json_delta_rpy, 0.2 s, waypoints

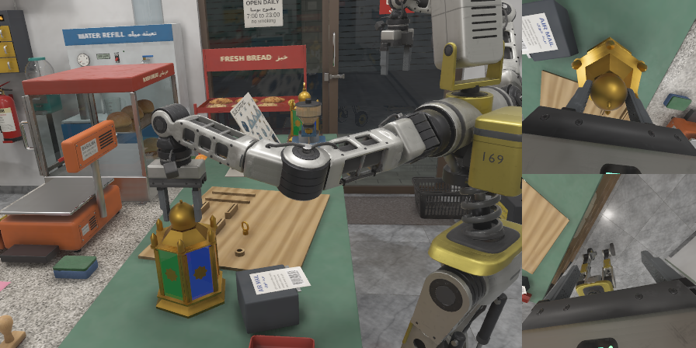R 388 -217 416, 0 0 -100, 0 -100 0, 110. L 337 631 203, 0 0 -100, 75 67 0, 59. Base. Camera -444 1040 603, 73 -59 -34, -64 -76 -5

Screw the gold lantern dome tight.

{"left": {"rotation": {"roll": 0.0, "pitch": 0.0, "yaw": -2.0}, "grip": 0.42}}
